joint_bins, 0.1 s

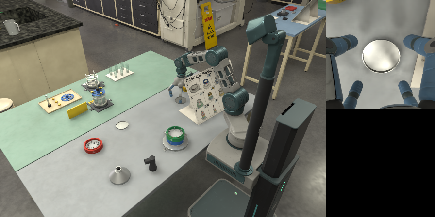R joints 39 -39 29 94 0 57 -130, 605 -107 46, 0 0 -100, -64 77 0, 111, tips 0 -65 157, 65 0 158, 0 65 158, -65 0 158. Torso joints 595. Base. Camera -385 1005 1063, 58 -55 -61, -70 -71 -2

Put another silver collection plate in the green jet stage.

128 128 130 129 128 125 128 141 128 130 128 128 128 128 128 128 128 129 128 128 128 128 128 128
